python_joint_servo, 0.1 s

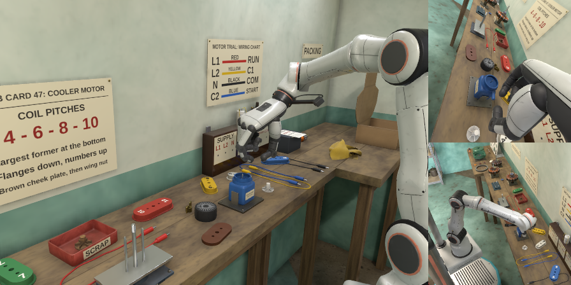R joints 54 12 94 9 100 -140, 454 -303 106, 6 3 -100, 69 72 6, 12, tips 24 43 155, 25 91 157, 9 62 105, -14 58 94, -30 55 84. Torso joints 307. Camera 267 637 448, 31 -91 -29, -94 -33 2
arm.servo_j([0.948, 0.208, 1.643, 0.162, 1.752, -2.447])
arm.gripper.move(0.012)
arm.move_thumb(0.024, 0.043, 0.155)
arm.move_index(0.025, 0.091, 0.157)
arm.move_middle(0.009, 0.062, 0.105)
arm.move_ring(-0.014, 0.058, 0.094)
arm.move_little(-0.030, 0.055, 0.084)
torso.move(0.307)

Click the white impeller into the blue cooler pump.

arm.servo_j([0.991, 0.346, 1.549, 0.017, 1.888, -2.690])
arm.move_thumb(0.025, 0.043, 0.155)
arm.move_little(-0.030, 0.056, 0.084)
